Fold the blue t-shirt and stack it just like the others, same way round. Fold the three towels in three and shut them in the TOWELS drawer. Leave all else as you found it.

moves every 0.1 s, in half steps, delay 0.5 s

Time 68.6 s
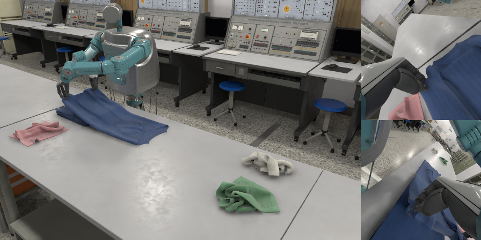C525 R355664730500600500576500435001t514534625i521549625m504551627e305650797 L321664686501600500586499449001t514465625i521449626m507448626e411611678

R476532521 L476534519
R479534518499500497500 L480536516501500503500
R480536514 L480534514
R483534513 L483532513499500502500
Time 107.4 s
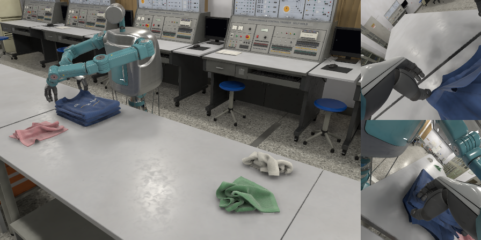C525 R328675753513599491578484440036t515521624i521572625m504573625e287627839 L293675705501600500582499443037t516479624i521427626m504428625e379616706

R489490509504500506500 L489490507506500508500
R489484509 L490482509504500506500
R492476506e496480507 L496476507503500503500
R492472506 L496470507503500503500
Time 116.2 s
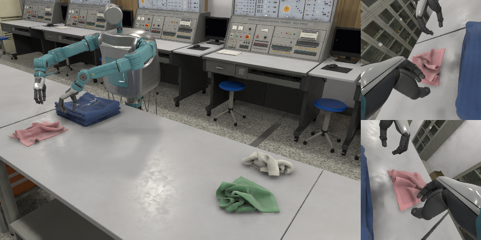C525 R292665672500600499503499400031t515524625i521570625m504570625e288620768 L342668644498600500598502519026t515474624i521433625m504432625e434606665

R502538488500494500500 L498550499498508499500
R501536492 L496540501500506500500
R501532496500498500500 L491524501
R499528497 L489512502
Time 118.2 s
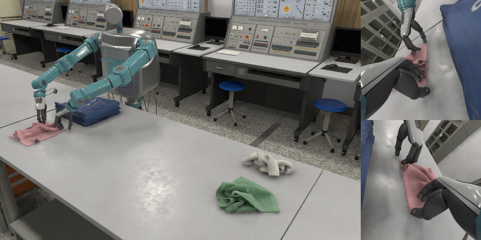C525 R293692665501600498517498401031t515524625i521570625m504570625e302630757 L332692643498600501600502491026t515474624i521433625m504432625e413625676

hold
hold
R499500502
hold
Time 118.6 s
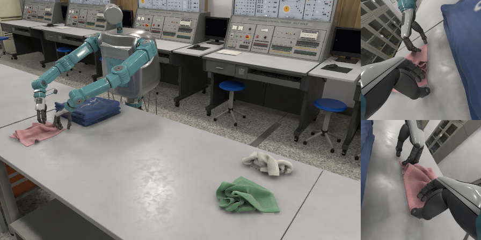C525 R293692665501600498517498401031t515524625i521570625m504570625e302630757 L331692643498600500600502491026t515474624i521433625m504432625e412625677

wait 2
R500502500 L500502500
R500504500 L500504500
R501506498 L498506499
R501506498 L500508500
R500508500 L500508500
R500510500
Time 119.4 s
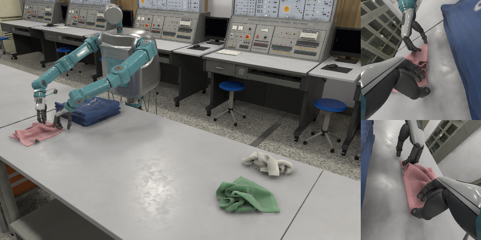C525 R293692665501600498517498401031t515524625i521570625m504570625e302630757 L331692643498600500600502491026t515474624i521433625m504432625e412625677

hold
Li500499500
Lm499498500
Lm499498501
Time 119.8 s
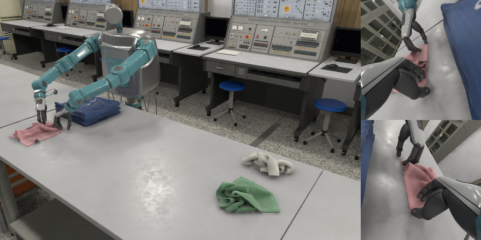C525 R293693665501600497517497401032t515523625i521570625m504570625e303630757 L331693643497600500600503491026t515474624i521433625m504433625e411625677

Rt501501499i500499500 Li500498501
Rt501506500i500495500m500495500
Lm500498501
Rt500504500i500495500
Rt500505500i500495500m500495500
Rt500505500i500495500 Lm500498501
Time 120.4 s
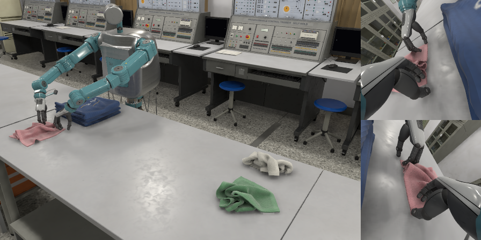C525 R293693665501600498517498401032t515523624i521570625m504570625e303630756 L331693643497600500600503491026t515474624i521433625m504433625e411625678

Ri500495500m500495500
R497510501t500505500i500495500m500495500 Lm500497501
Rt500505500i500495500m500495500
Rt500505500i500494500m500495500
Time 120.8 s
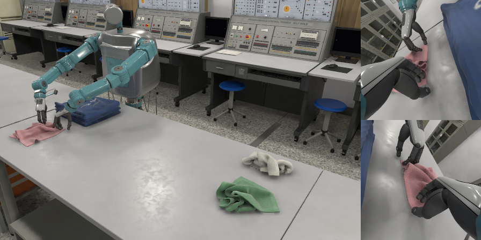C525 R293693665501600498517497401020t515528624i521563625m504564625e303630756 L331693643497600500600503491026t515474624i521433625m504433625e411625677

Rt500505500i500494500m500495500
R499508502t500506500i500494500m500495500
Rt500506499i500494499m500495500
Rt500506500i500493499m500495500
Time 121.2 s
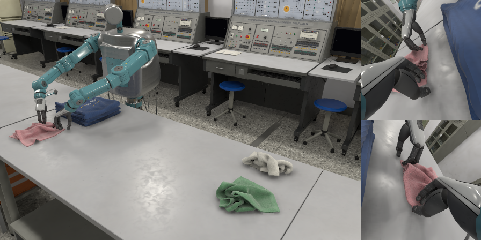C525 R293693665501600497517497401011t515532625i521559626m504558625e303630756 L331693643497600500600503491027t515474624i521432626m504432625e411625677

R497510501t500506500m500495500 Lm500498502
Rt500504500
Rt502516494i499492497m501494497
Rt503529487i498484492m501490494
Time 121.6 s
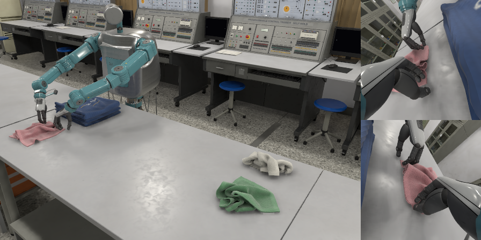C525 R293693665501600497517497401000t515538625i521551626m504552625e303630757 L331693643497600500600503491027t515474624i521432626m504432625e411625677

Rt505537480i497478488m501486492
hold
Li500499500m500497501
hold
R499508502m499490494
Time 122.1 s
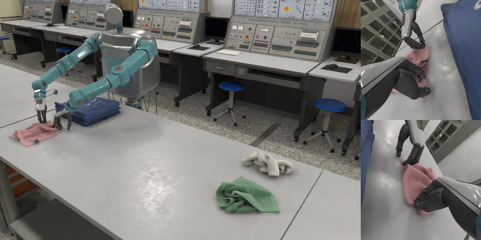C525 R293693664501600497517497401000t515541625i521547625m504551626e303630756 L331693643497600500600503491027t515474624i521432626m504433626e411625677

Rt506533482
Lm500496501
Li500499500
R498500499
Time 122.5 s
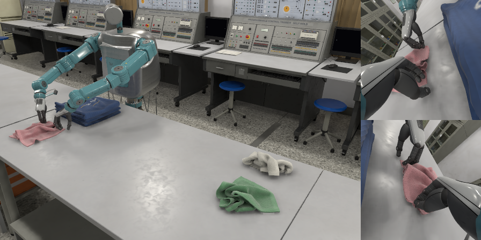C525 R293693664501600497517497401000t514543624i521548625m506548625e303630757 L331693643497600500600503491027t515474624i521432626m504433626e411625677

R494494504502500501500 Lm500497501
R493488508504500501500
R491480507
R491480507504500501500
R486488510
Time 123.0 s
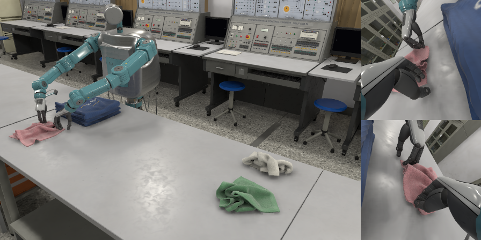C525 R293693664501600497517497401000t513544624i521547625m504548625e303630757 L331693643497600500600503491027t515474624i521432625m504432625e411625677

R481494512
R478496516t503511496i499494497m500498499 Li500500499
R472498520 Li500500499
R468500525t503513495m500498498 Li500501500
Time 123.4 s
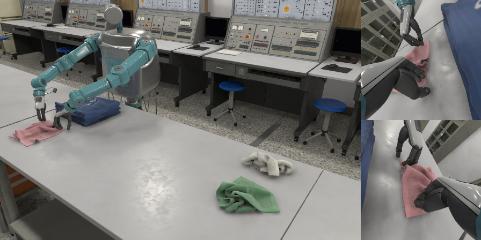C525 R292689666500600500517500401000t513544624i521548625m504548625e300629758 L331693643497600500600503491027t515474624i521432625m504432625e411625677

R460500531t503515494i499490496m500497498 Li500500501
R457500534t502512494i499492496m500497498 Lm500496501
R452500534t502508496i500494497m500499499
R449500537t501502499i500499499m500501500
